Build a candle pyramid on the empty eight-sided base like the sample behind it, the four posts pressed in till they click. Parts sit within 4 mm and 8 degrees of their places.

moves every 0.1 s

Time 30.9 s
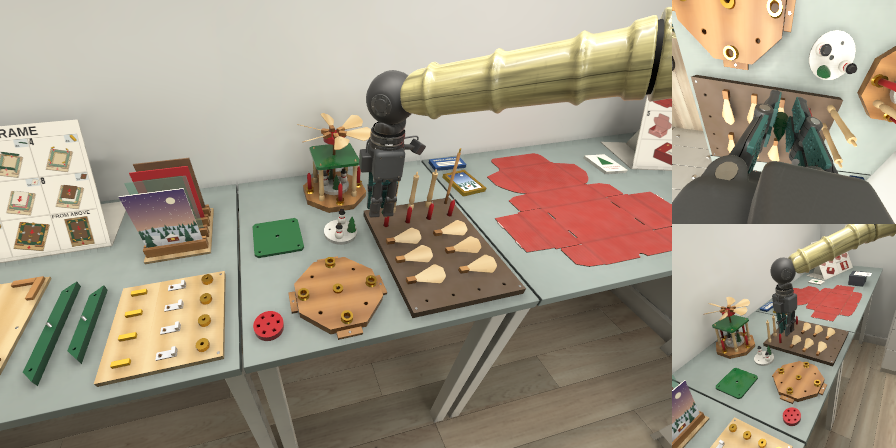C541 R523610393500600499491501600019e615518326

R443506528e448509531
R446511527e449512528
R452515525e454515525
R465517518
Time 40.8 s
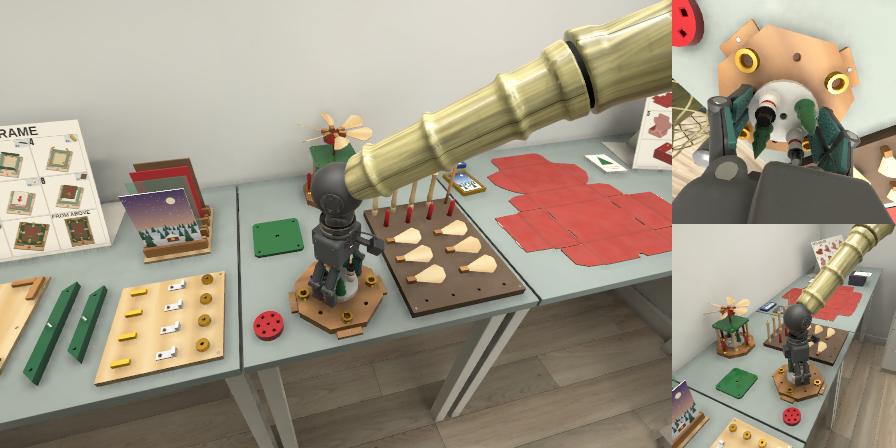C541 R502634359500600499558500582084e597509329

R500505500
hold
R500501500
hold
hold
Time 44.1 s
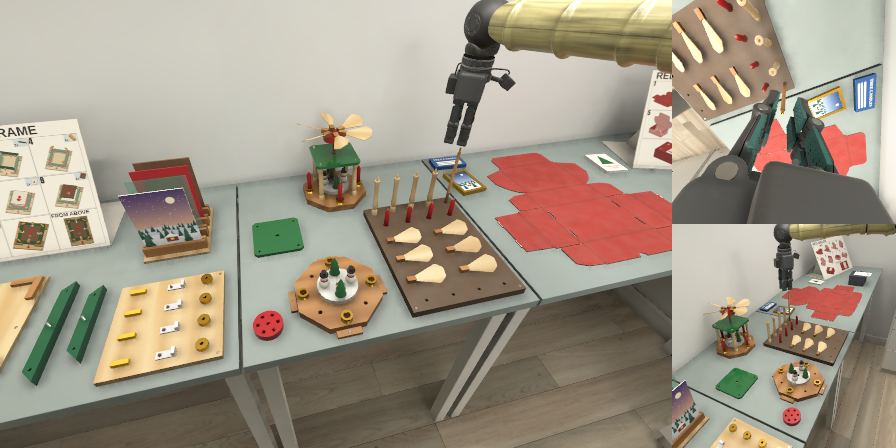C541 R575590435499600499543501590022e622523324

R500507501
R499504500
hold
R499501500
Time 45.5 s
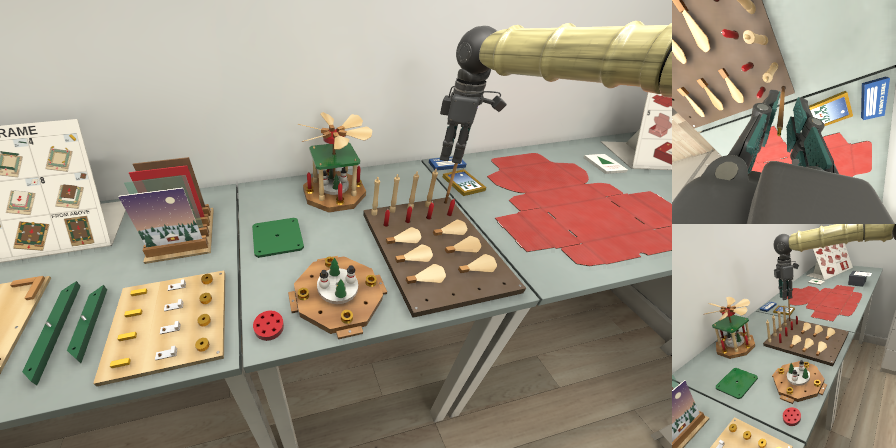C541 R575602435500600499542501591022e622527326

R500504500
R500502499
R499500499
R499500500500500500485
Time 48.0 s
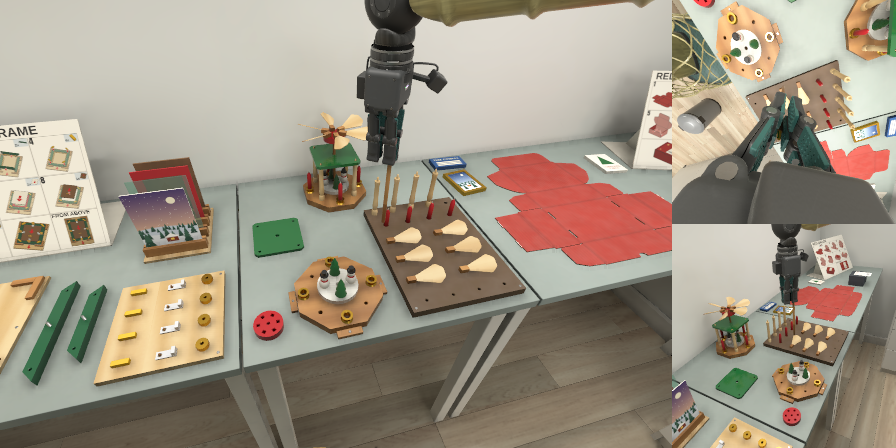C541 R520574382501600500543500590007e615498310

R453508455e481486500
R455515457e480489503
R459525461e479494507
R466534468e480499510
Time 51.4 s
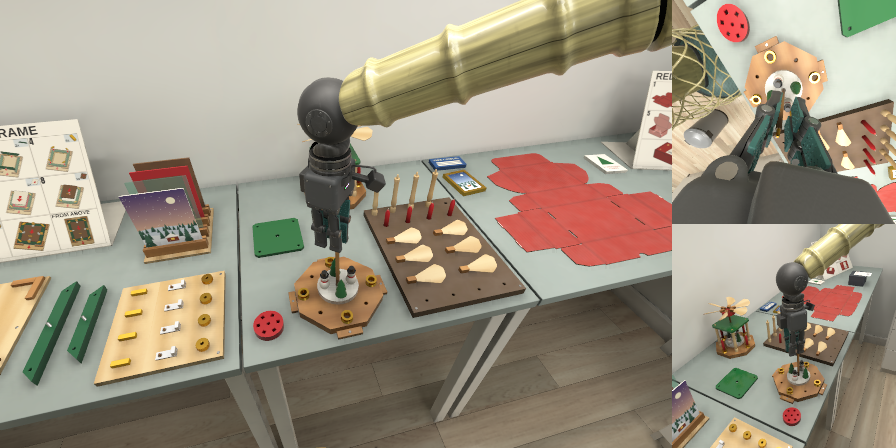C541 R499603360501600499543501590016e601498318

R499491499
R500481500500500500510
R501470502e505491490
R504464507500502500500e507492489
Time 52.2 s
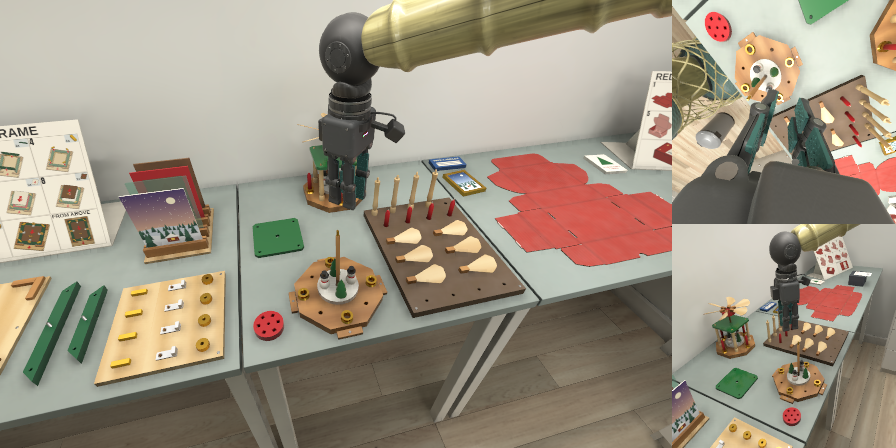C541 R508587375500600498555501583026e606496314

R533514555501516499500e504516512
R532520554501516499500e501517514
R532527552501515500500e500519516
R530534549501514500500e499522518
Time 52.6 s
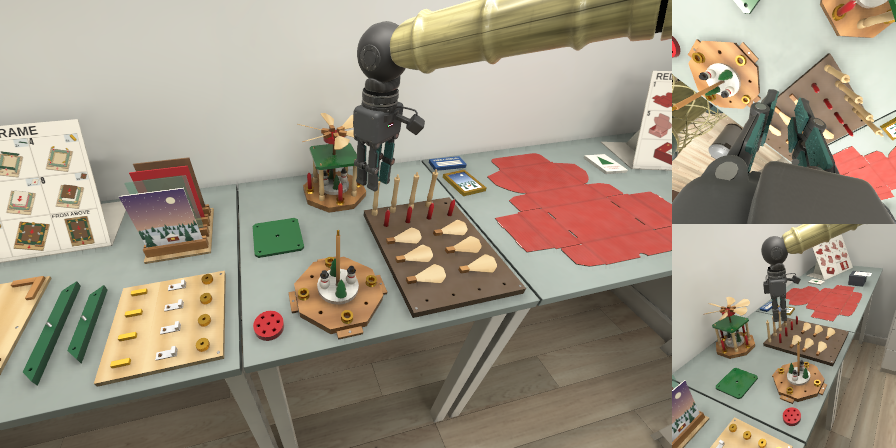C541 R523595398500600498573501568026e607504320

R526542542502512499500e498525520
R520547533502509499500e497526519
R511544519501505500500e497521515
R504535507e498516511
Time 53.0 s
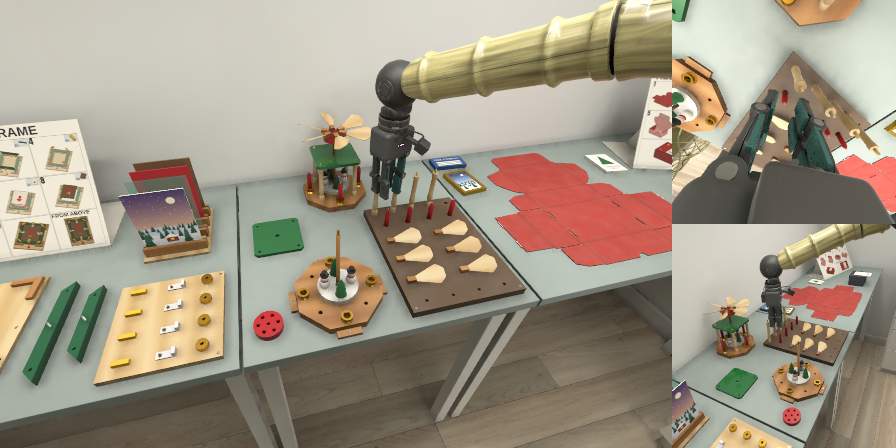C541 R532613412500600498582501558026e606514328

R500522501e499509506
R499513499e499504503
R499506500e499501501
R500503500e500501501
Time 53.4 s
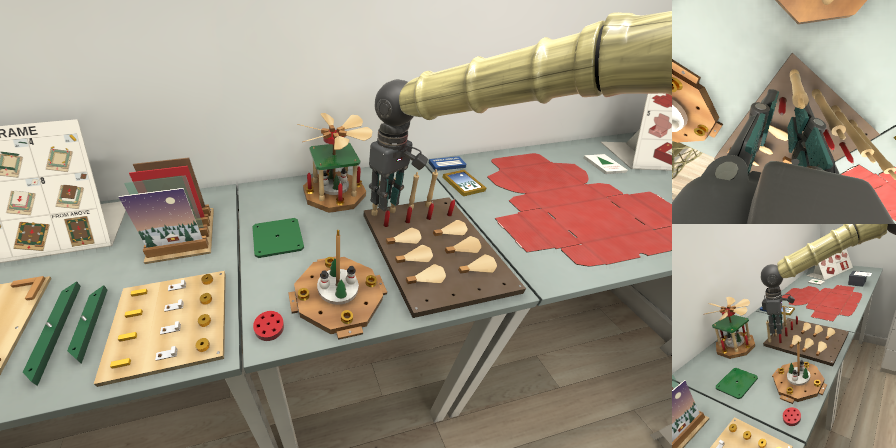C541 R532620413500600499582501558026e606517330

Re500501500
hold
R499500499
hold
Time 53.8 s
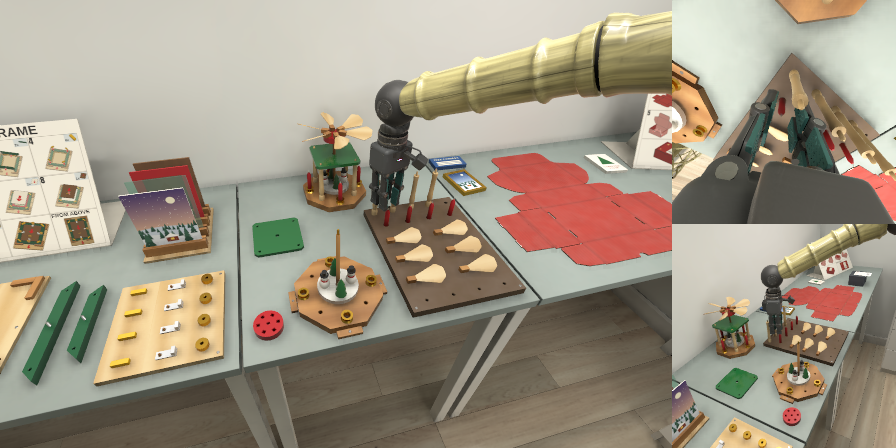C541 R532620413500600499582501558026e606517330

hold
hold
R500508500
R500516500500501500500
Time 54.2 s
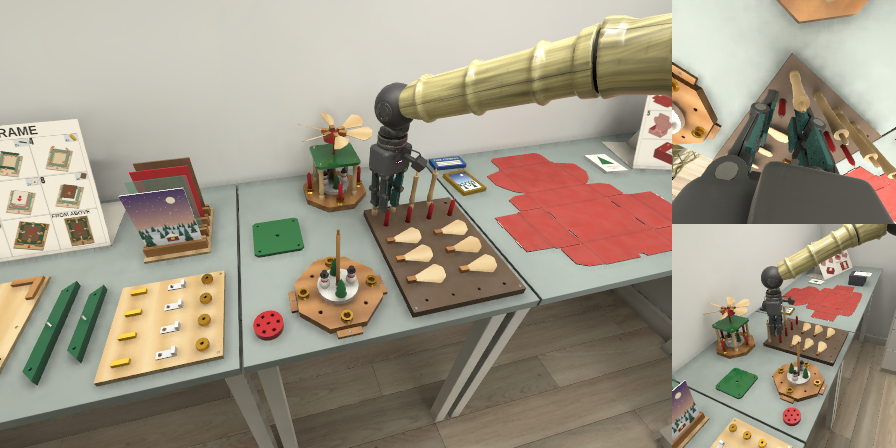C541 R532623413500600499582500557026e606518330

R500518500
R500515500e500508505
R500510499e501506504
R500506500e500503502
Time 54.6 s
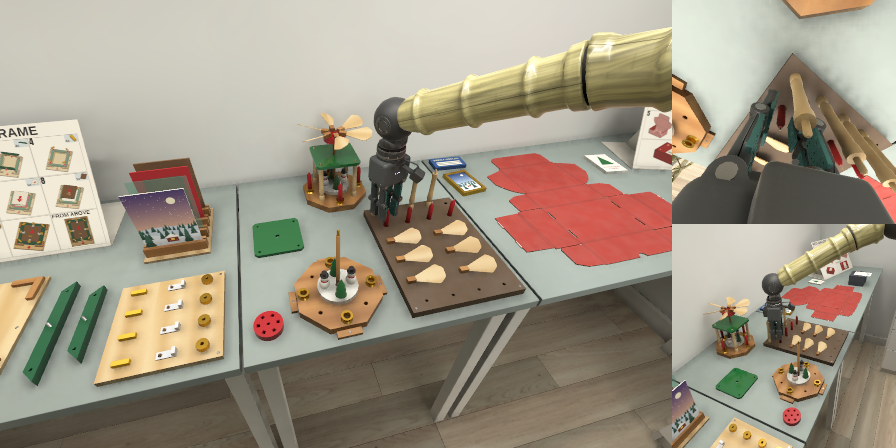C541 R532629412500600499582501557026e605521332

R499503500e499502501
R499502500e500502501
R500501500500500500484
hold
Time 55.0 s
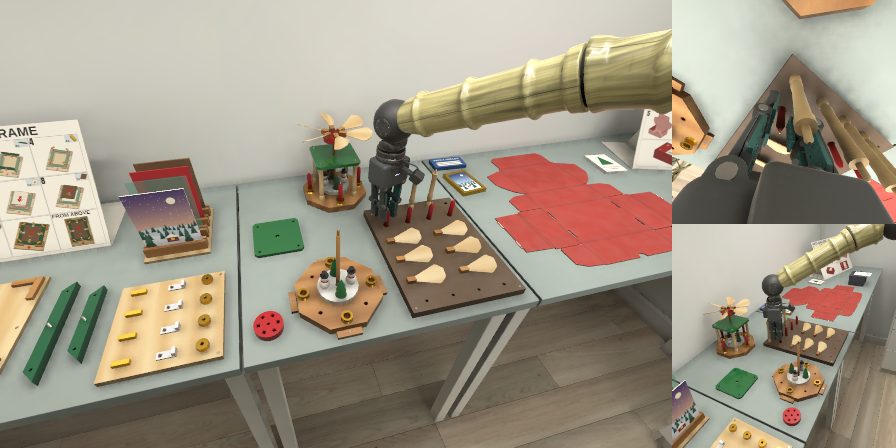C541 R532630413500600499582501557013e605521332

hold
R499500500500500500497
hold
hold
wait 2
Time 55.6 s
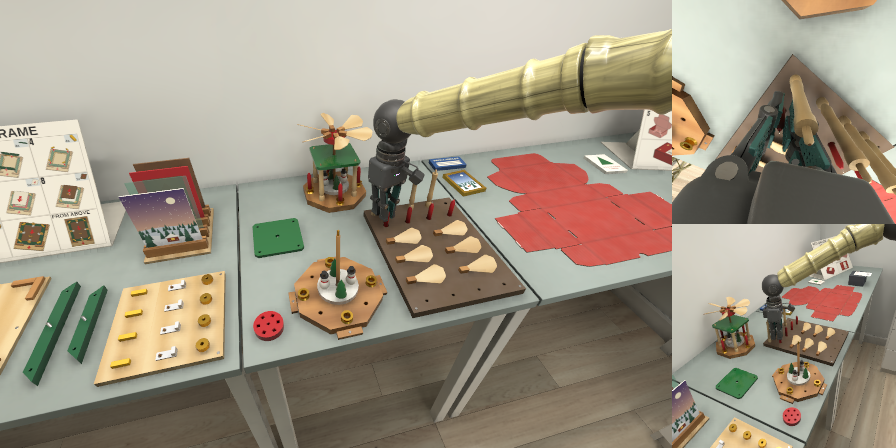C541 R532630413500600499582501557011e605522333

R500492499
R500482499
R500470500e501487492
R498462499e502485490
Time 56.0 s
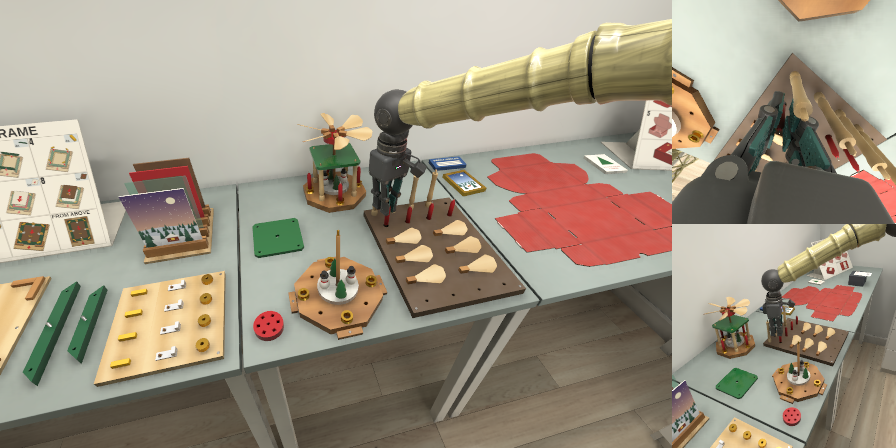C541 R532623412500600499582500557011e606518330

R493453492e500478487
R486448483500500499500e498472483
R473455470e494471483
R464469459e490473485
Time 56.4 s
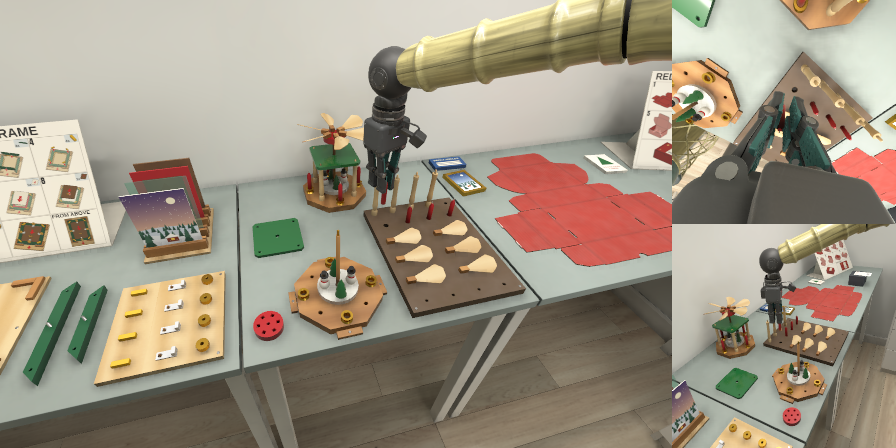C541 R525603405500600500582500557011e605507324

R459484453e487476488
R457493451e483479491
R456502450e480482494
R455509450e478485497
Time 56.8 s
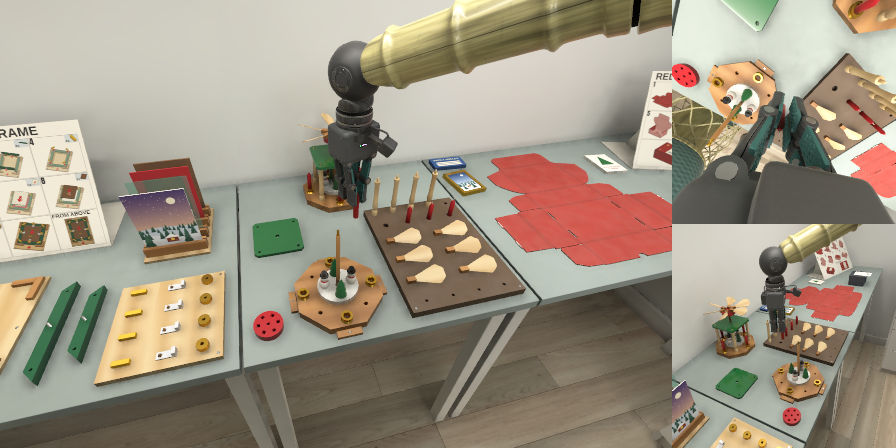C541 R507598385501600500582499557011e598497319

R456516451e474489500
R458522452e472492503
R461529456e469496507
R467534462e468500510
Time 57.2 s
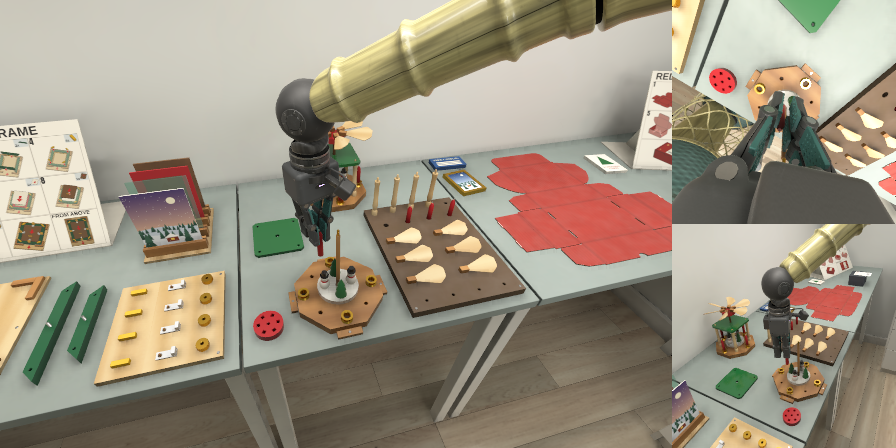C541 R490607365501600500582499557011e585493320

R477535474e475505511
R488530485
R495521494
R498512498
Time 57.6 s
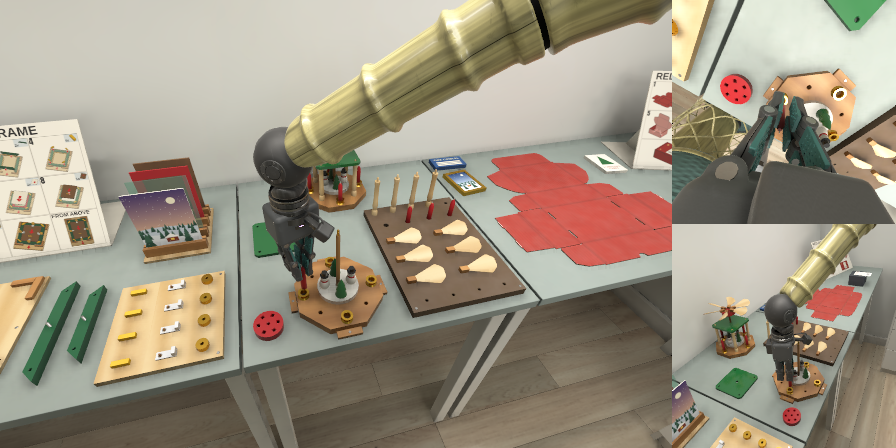C541 R483619357501600499582499557011e576494324

R499505500
R501503500
hold
hold
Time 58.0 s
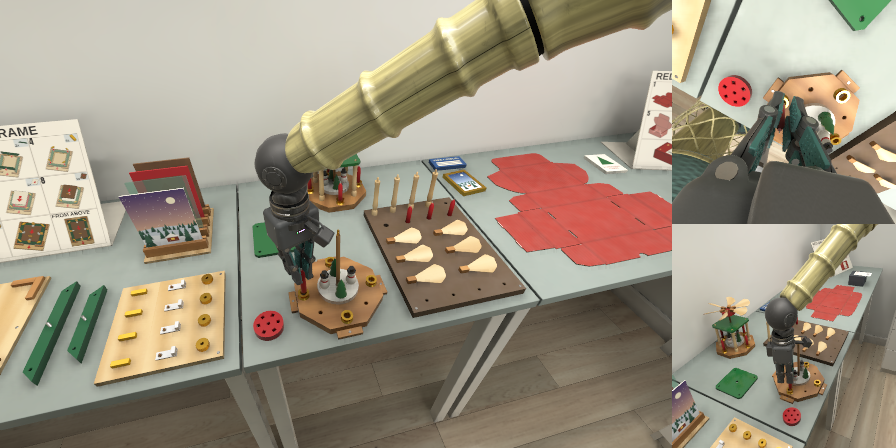C541 R483621357501600499582500557011e576495324

hold
R499503501499499500500
R499507501499499501500
R500509501
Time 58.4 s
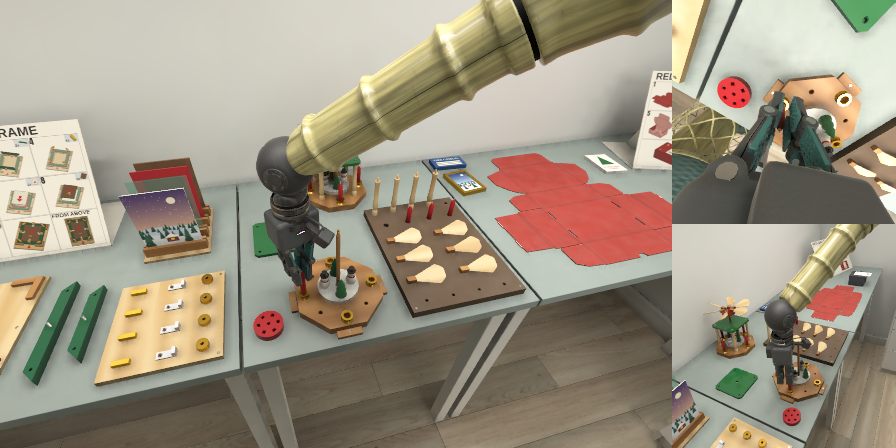C541 R483623357500600498582501558011e576496325

R501508500
R500506500
R499504500
R499503500
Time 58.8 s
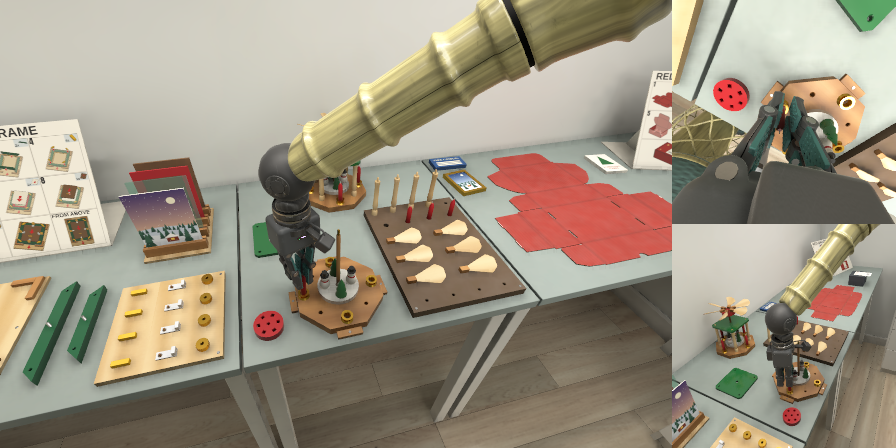C541 R483626357500600498582501558011e575497326

hold
hold
R500501500500500500509
hold
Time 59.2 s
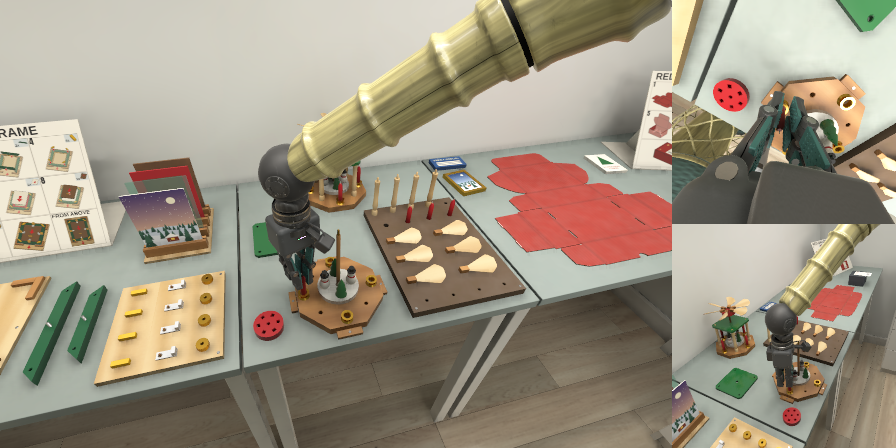C541 R483626357500600499582501558017e575497327

hold
R500500499
R500495499e504501500
R499486500
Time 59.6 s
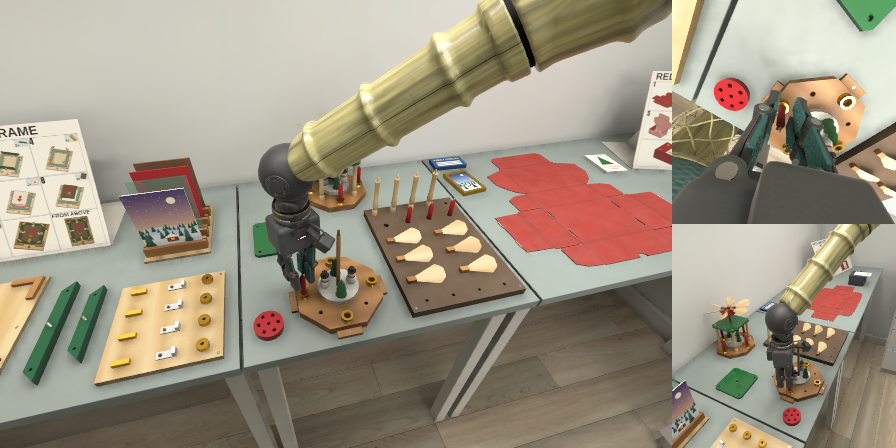C541 R483625357500600498582501558020e576498327

R501476503500499500506
R504468505
R513465512500498500500e523494489
R526466524500497500500e534500491
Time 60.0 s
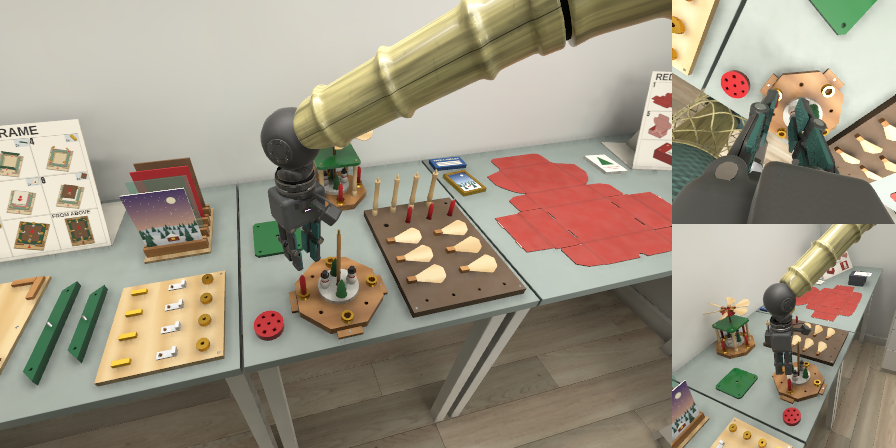C541 R487611361500600499580501560026e582494322

R537470535500496500500e538505493
R542476539500495500500e536508494
R543482541500495500500e533511496
R544486542500495499500e530513498
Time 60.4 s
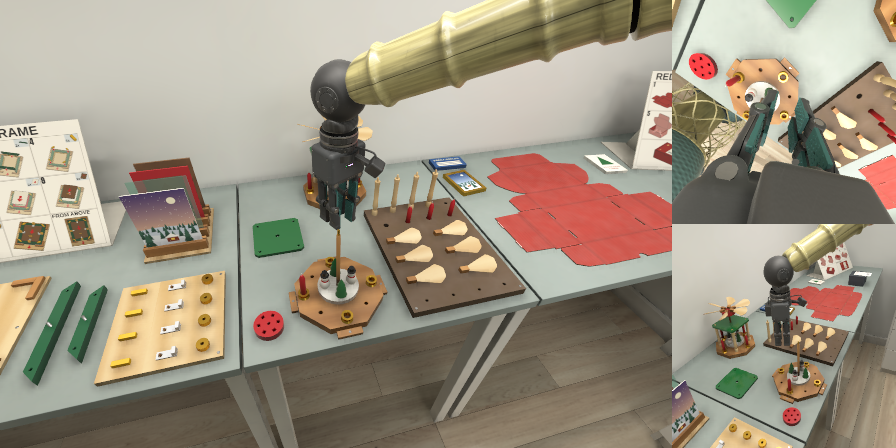C541 R505601378499600498576502565026e598498320

R545490542500495499500e527514499
R545492543501495500500e524515500
R545496543501495500500e521517502
R545501543501495499500e518518504
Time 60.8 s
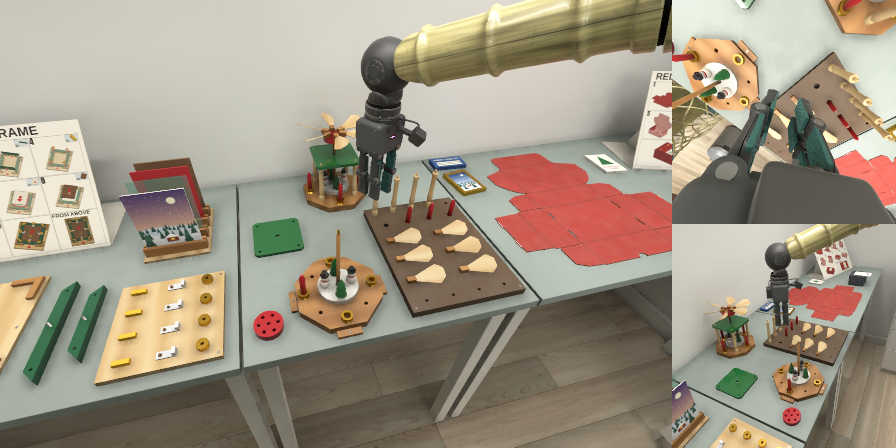C541 R525598396499600499570502571026e609504320

R545508542500495499500e516520506
R543515541500494499500e513523509
R537525536501495499500e511525511
R528537527501497500500
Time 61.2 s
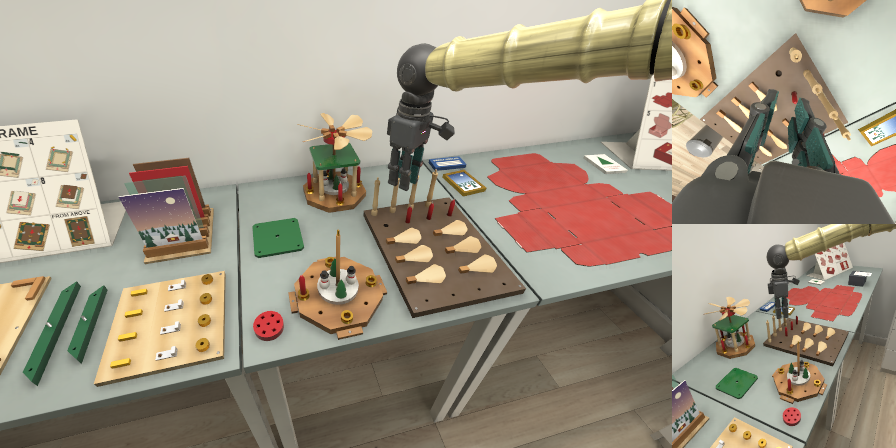C541 R542607413500600498565502576026e615515323

R517540516501498500500
R507534507
R500522501
R498513499e500506503
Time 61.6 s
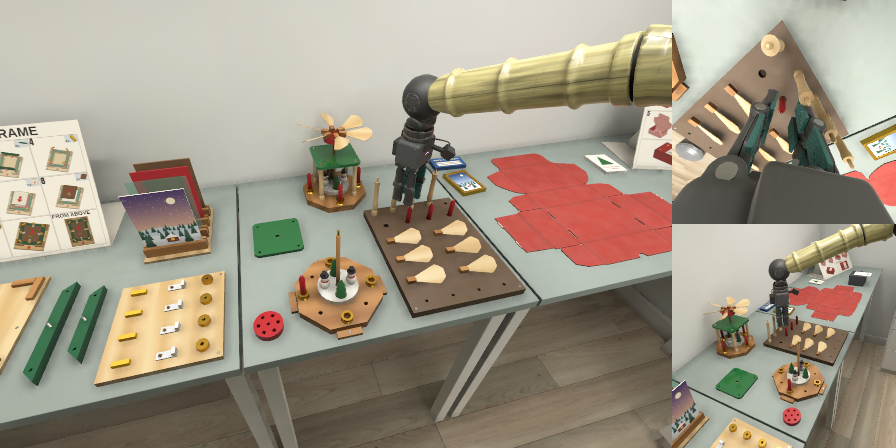C541 R545619415499600499564501577026e616522327

R498507500e500505502
R499504500e500503501
hold
hold
R500500500
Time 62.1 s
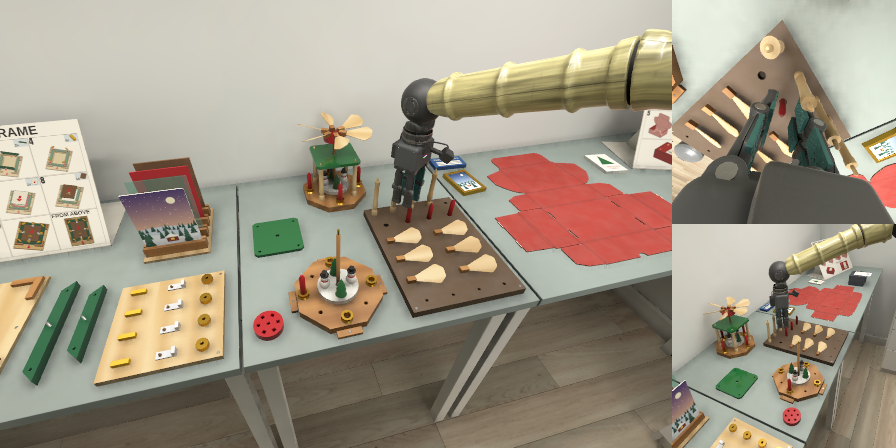C541 R545621416499600499564501577026e616523328

R500501500
hold
hold
hold
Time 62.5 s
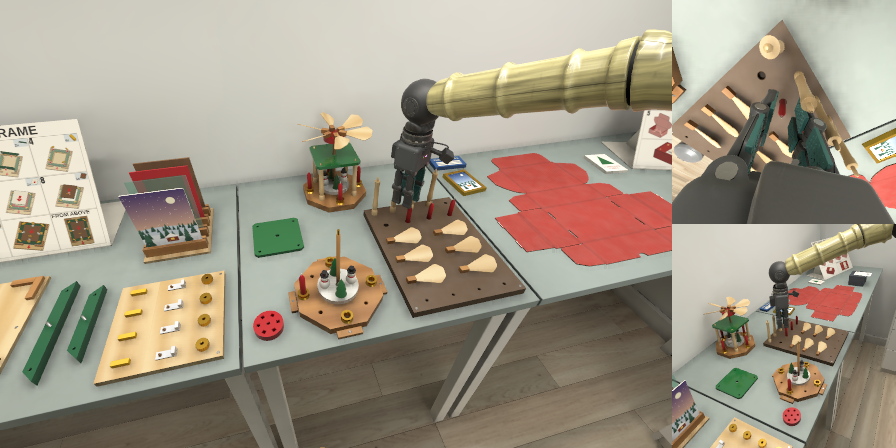C541 R545621415499600499564501577026e616523328

R501508500500500499500
R501515500
R501518500
R500515500
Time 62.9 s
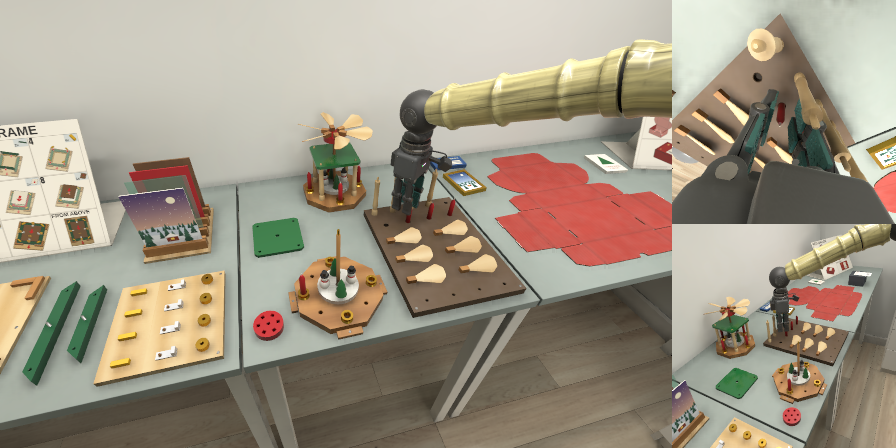C541 R546627415500600499564501577026e615524329

R500510499
R500505499
R500503500e502503501
R500502500e502503501
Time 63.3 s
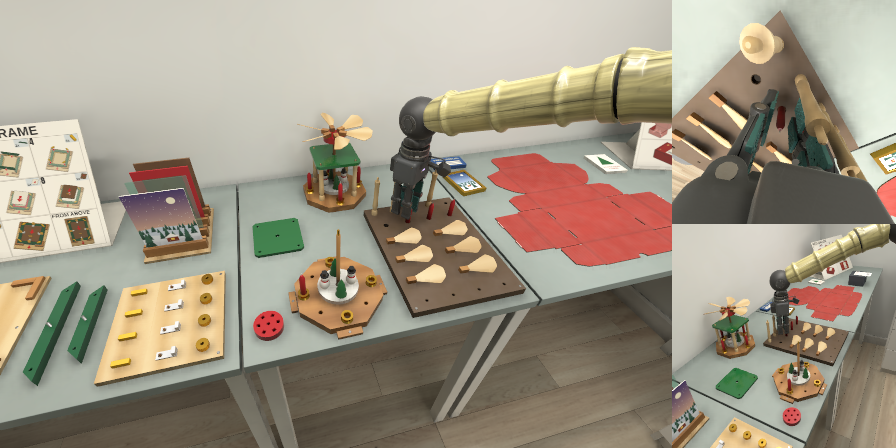C541 R546630415500600499564501577026e616526330

Re501502500
hold
R499500500500500500483
hold
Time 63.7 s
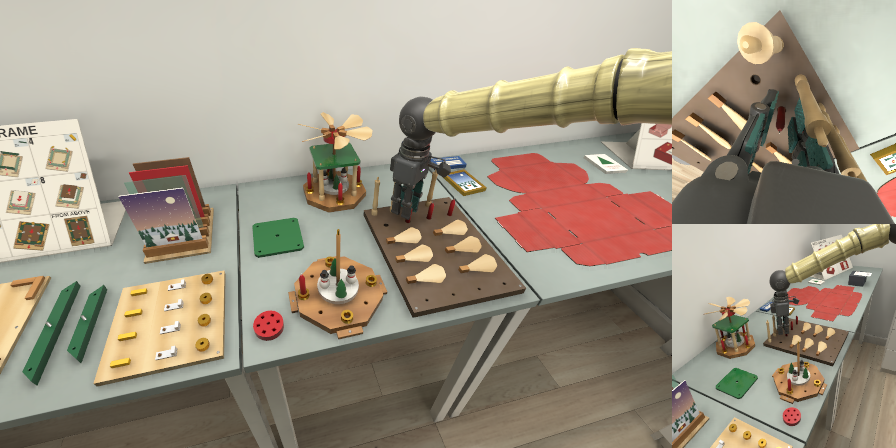C541 R546630415500600499564501577022e616526330

R500500500
hold
hold
hold
R499492500
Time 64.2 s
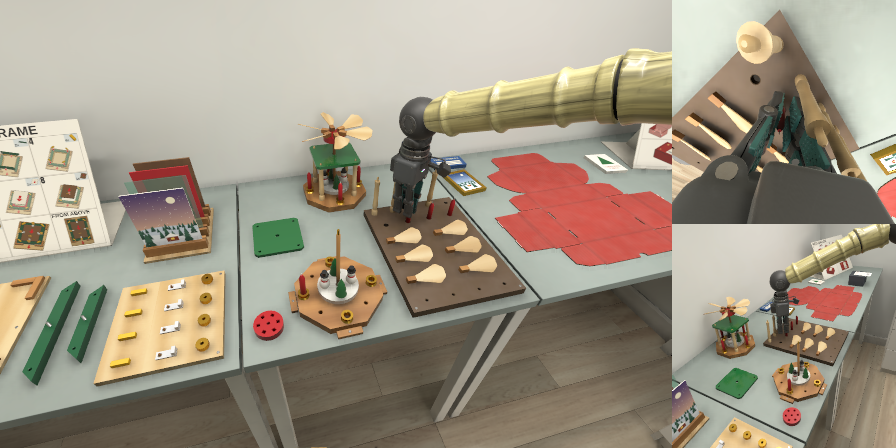C541 R546630415500600499564501577011e616526330

R499483499
R498473497
R496466493500498500500e503484490
R490458483500495500500e505480486
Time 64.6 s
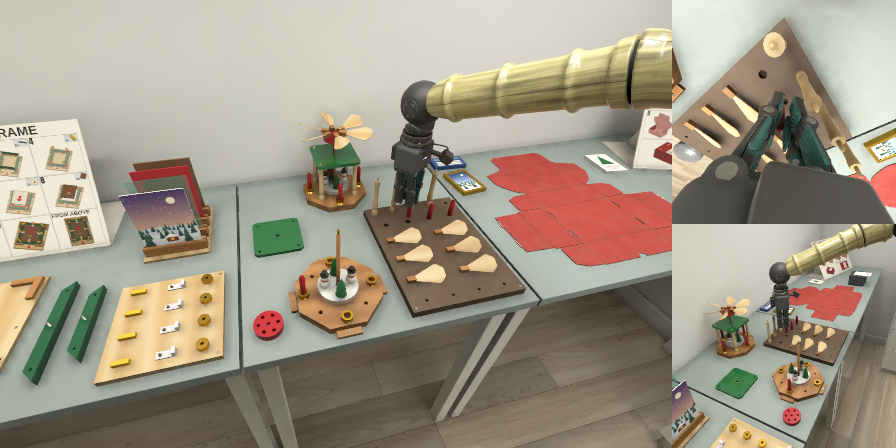C541 R545619414500600499563501577011e616521327

R484453472500492500500e506475481
R479454462500489499500e505473479
R475459456500487500500e504475480
R472467452499486500500e504478481
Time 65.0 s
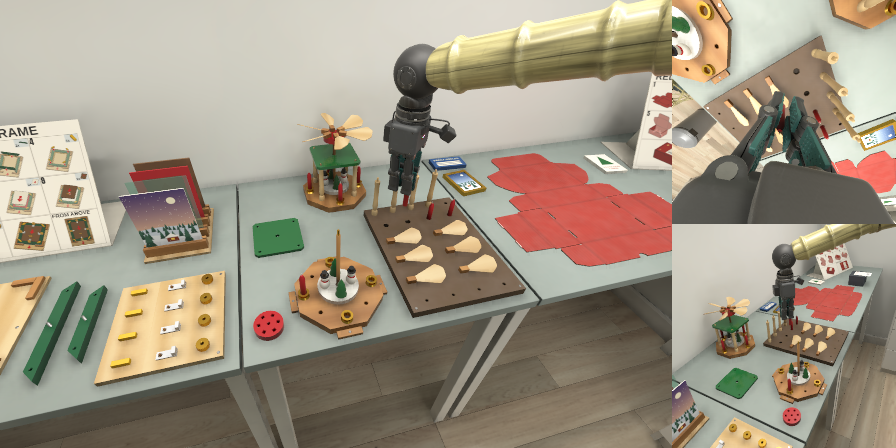C541 R537600399501600500551499586011e619510318

R471472450499485500500e502481483
R470476448499484500500e501483485
R469481446499484500500e500485487
R469487444499483500500e498487490
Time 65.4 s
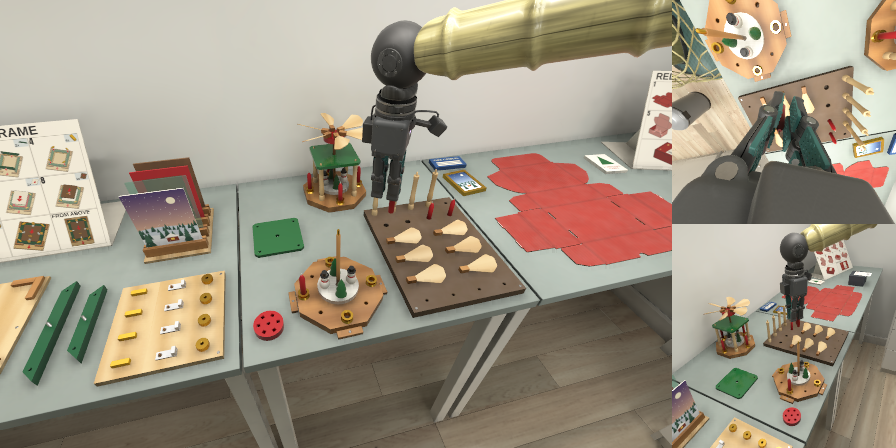C541 R524590377501600501530499595011e619502311

R468492444499483500500e496489493
R468500444498483500500e494491497
R469509445498484500500e491494501
R472524450499485500500e488500508
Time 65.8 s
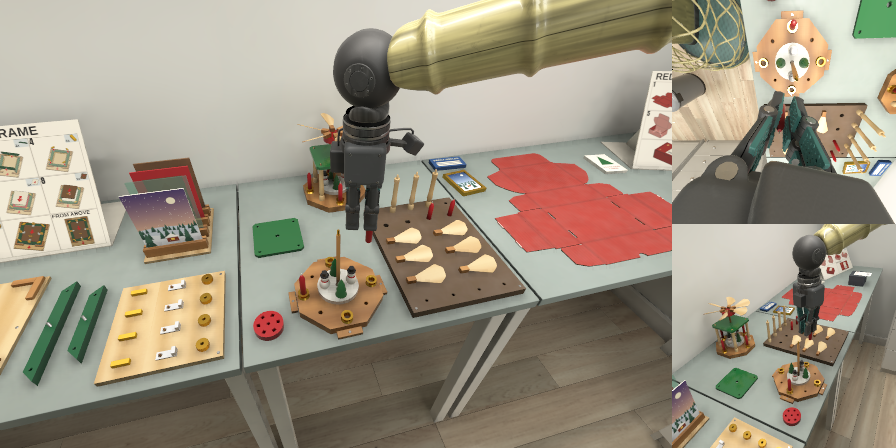C541 R511589354501600500506500600011e616497309

R476537457499487501500e486505515
R484550472499492501500e485512521
R491556486499496501500e486518524
R497551495e489519522
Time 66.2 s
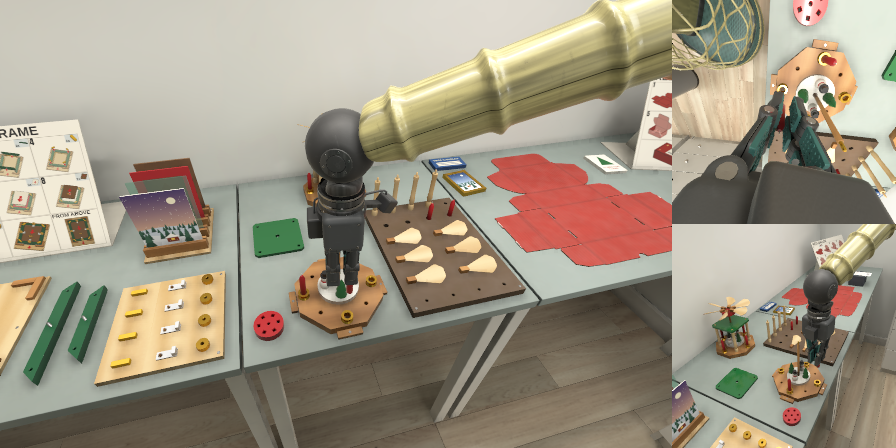C541 R503609341501600500492500600011e610501317

R500537498e493515516
R500522499
R500513500
R499506500
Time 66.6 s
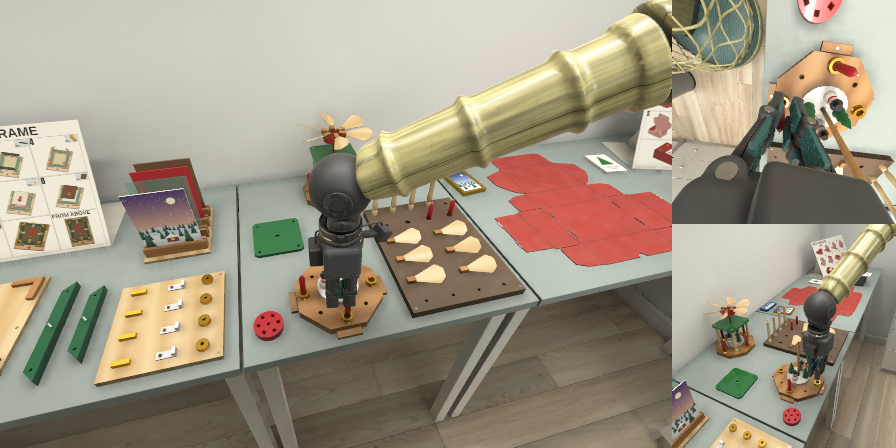C541 R503620340501600499492501600011e607506322

R500503500
R500501500
hold
hold
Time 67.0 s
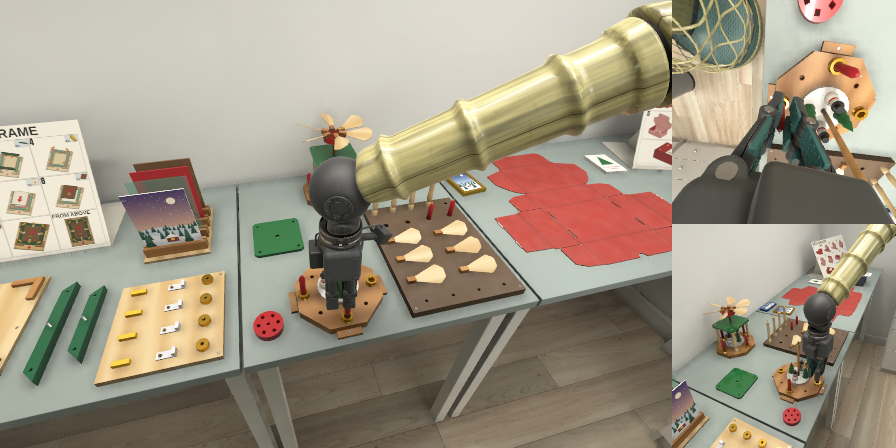C541 R503621340500600500492500600011e607506322

R499504500500499499500
R499508501
R499509501
R500508500
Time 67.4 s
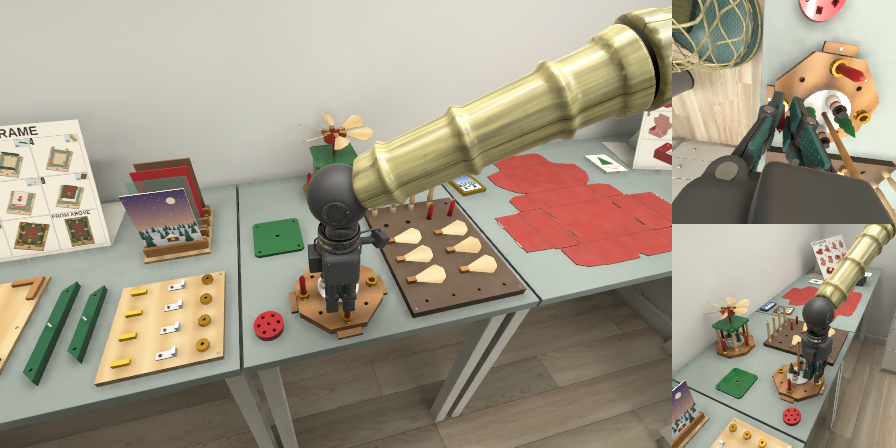C541 R503624341501600499491501600011e605507323

R500506499
R500504500
R500503500
R500502500
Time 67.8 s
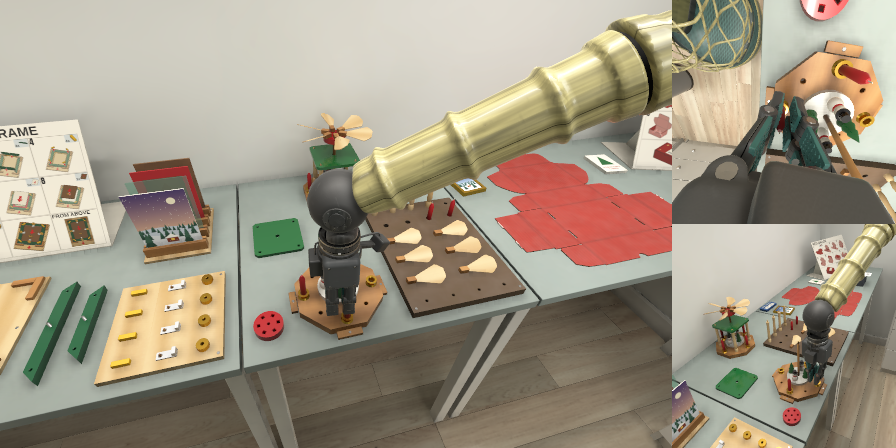C541 R503626341501600499491501600011e605508324

hold
R500501500
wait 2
R500501500500500500509
hold
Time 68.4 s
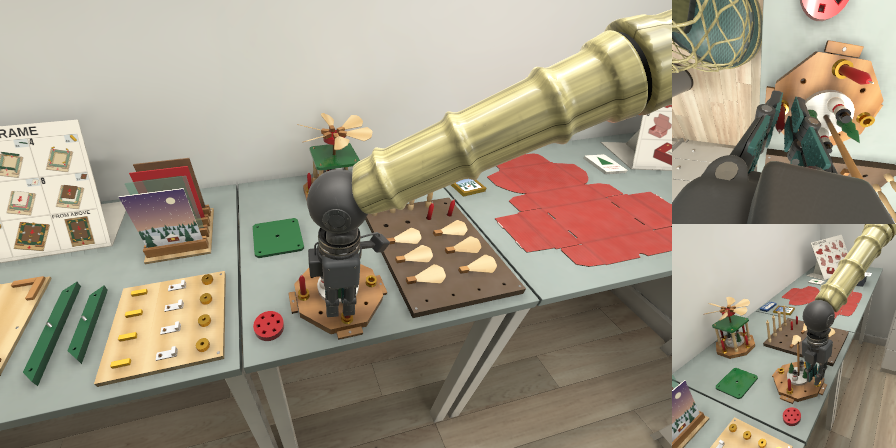C541 R503626341501600500491501600021e605507324

hold
hold
R500494500e503502499
R499485500
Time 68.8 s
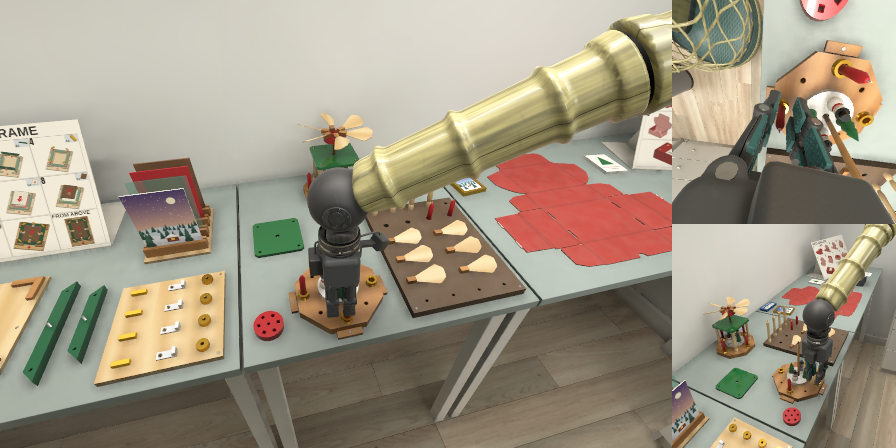C541 R503625341502600499491501600020e605508324

R499471500
R499456499e509483481
R501445502500499499506e514482478
R505440506e516483476
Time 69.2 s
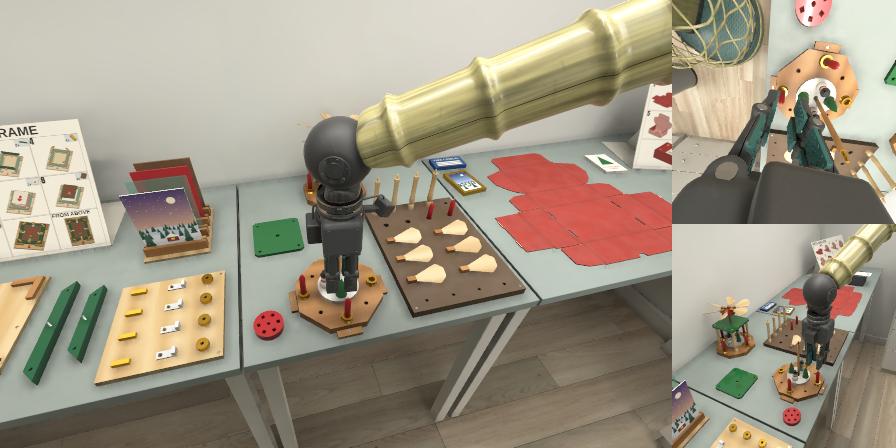C541 R504605341502600500490500600027e609501317

R513444517499498500500e520489478
R522454531500497500500e524499483
R531469543500496500500e525509491
R537484550499495500500e524516497
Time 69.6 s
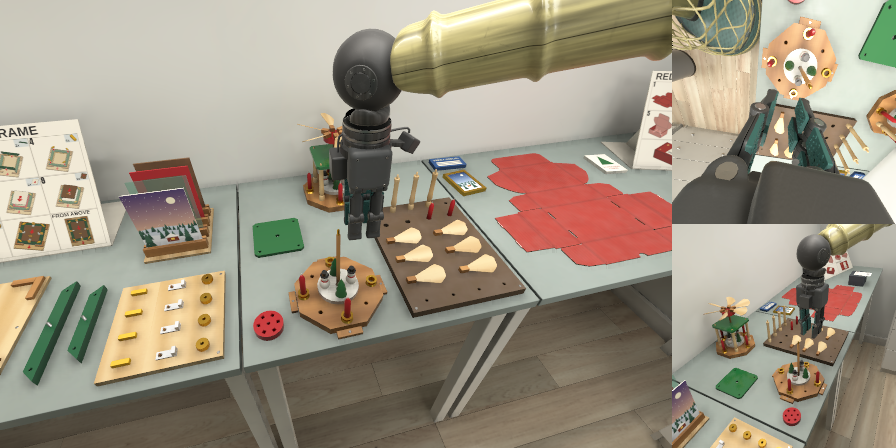C541 R514587355501600500486500599026e619500309

R539496553500495500500e521520502
R539504553500495500500e518521504
R539510553500495500500e514522507
R539515553501495499500e512523509
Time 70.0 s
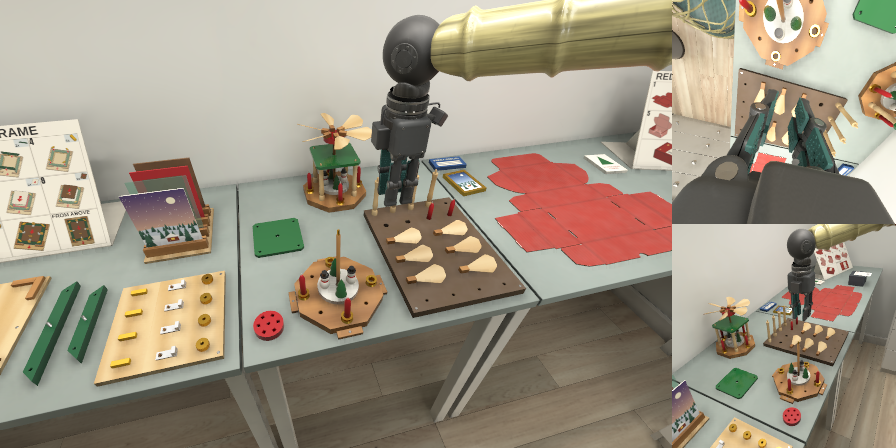C541 R531589378500600499478501598026e627509311

R538520551501495499500e509524511
R537523550501495499500e507524511
R537527549501495500500e505525513
R536531548501495500500e504526514
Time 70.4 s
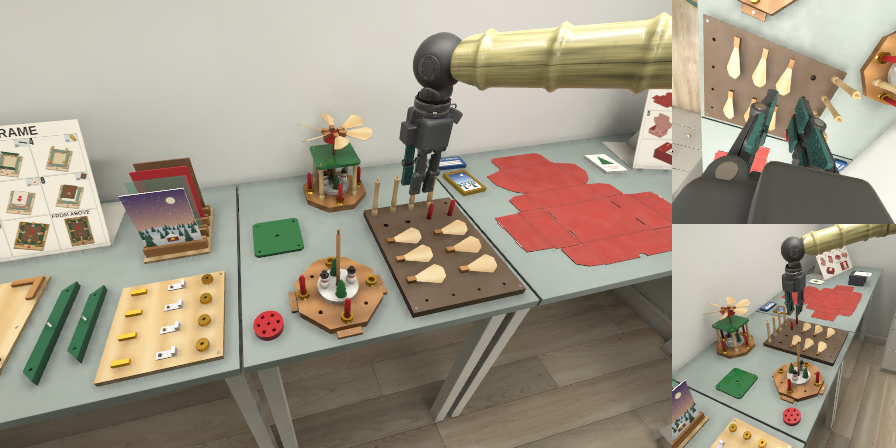C541 R547599399500600499471501596026e630520316

R533536545501495500500e502527515
R530540540501496499500e500529516
R523539531501497499500
R514534519
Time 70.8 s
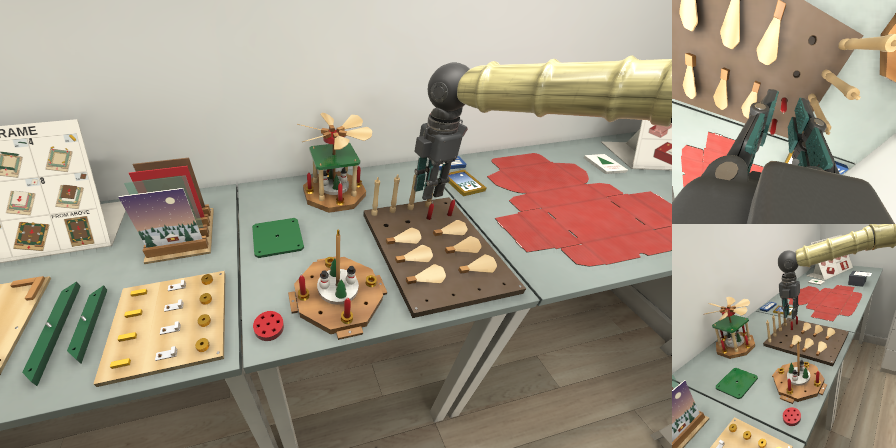C541 R558615414500600499466501594026e631531322

R507524510501499500500
R503515504
R500508501
R499505499
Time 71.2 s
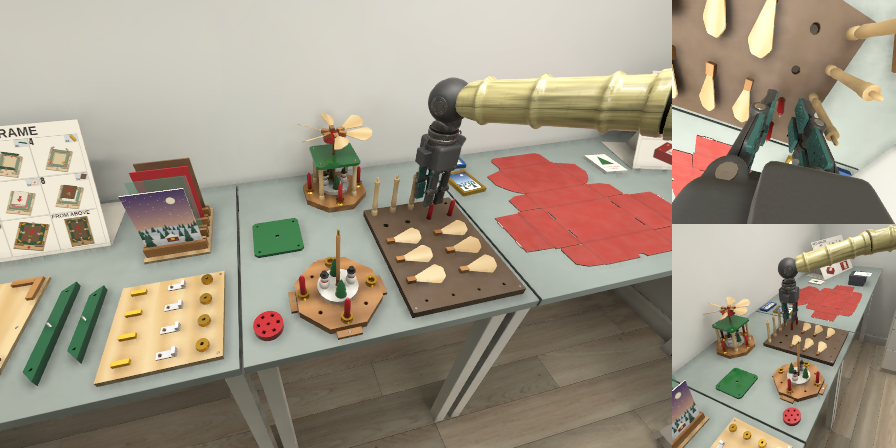C541 R559621416500600499465501594026e631535324

hold
hold
R500500500
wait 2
R500508500
R501516499e502509502
